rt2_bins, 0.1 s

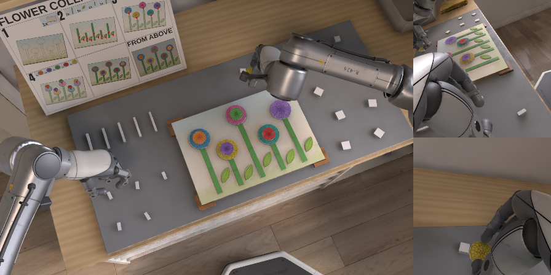R 735 -51 64, 13 26 -96, 91 -41 1, 14, tips 16 30 122, 18 72 124, 7 48 74, -11 45 66. L 484 363 149, -28 -5 -96, -18 98 0, 9, tips 17 -33 122, 18 -69 124, 7 -47 80, -11 -43 71. Base. Camera 250 194 1089, 31 -7 -95, -24 -97 0

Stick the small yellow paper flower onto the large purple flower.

0 116 122 128 128 128 127 230 128 128 128 128 128 128 128 128 128 128 128 129 128 128 128 128 128 128 233 128 128 128 128 128 128 128 128 128 128 128 128 128 128 128
